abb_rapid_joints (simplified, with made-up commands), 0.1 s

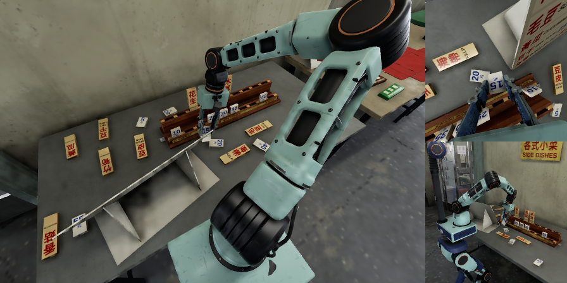R joints 74 49 70 113 -40 59 -160, 423 -112 902, -6 21 -98, 10 97 21, 40. Torso joints 332. Base. Camera -14 99 1460, 53 -29 -80, -48 -88 0
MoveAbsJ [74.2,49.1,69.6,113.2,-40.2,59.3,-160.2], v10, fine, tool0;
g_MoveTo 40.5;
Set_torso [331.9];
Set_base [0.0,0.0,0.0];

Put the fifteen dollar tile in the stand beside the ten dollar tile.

MoveAbsJ [70.4,44.9,70.9,116.8,-48.1,47.9,-153.1], v400, fine, tool0;
g_MoveTo 29.7;
